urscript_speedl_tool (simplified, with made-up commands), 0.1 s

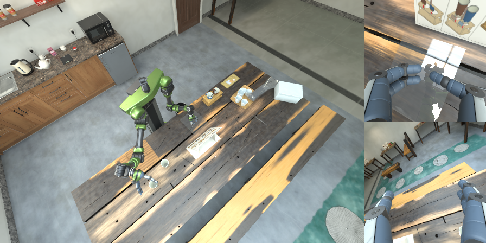R -320 1176 82, 59 51 -63, -81 37 -45, 126, tips 0 -75 146, 12 74 147, -12 74 147. L 61 1722 876, 44 90 -6, -52 20 -83, 14, tips 0 16 129, 12 -15 131, -12 -15 131. Base. Camera 1850, -6 89 46, 100 6 0

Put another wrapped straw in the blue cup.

right: speedl(in_tool([0.000, 0.000, 0.000, 0.00, 0.00, 0.00]), a=5)
right: rq_move(0)
right: set_thumb([0.000, 0.000, 0.000])
right: set_index([0.000, 0.000, 0.000])
right: set_middle([0.000, 0.000, 0.000])
left: speedl(in_tool([-0.061, 0.268, 0.038, -0.36, -0.51, 0.19]), a=5)
left: rq_move(226)
left: set_thumb([0.000, 0.000, 0.000])
left: set_index([0.000, 0.000, 0.000])
left: set_middle([0.000, 0.000, 0.000])
set_base([0.000, 0.000, 0.00])
